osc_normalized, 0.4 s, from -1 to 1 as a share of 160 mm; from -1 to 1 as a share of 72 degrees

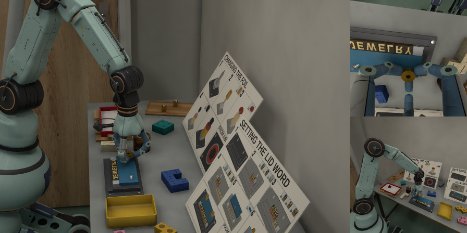R 297 -254 42, 1 0 -100, 41 91 0, 26, tips 0 -22 133, 18 11 133, -16 10 133. Base. Camera 182 -1805 901, 15 89 -42, 99 -16 1

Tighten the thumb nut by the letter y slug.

[0.001, -0.001, 0.001, 0.002, 0.005, -0.707, 0.90, 0.000, 0.046, -0.027, -0.061, -0.033, -0.041, 0.059, -0.033, -0.041, 0.000, 0.000, 0.000]
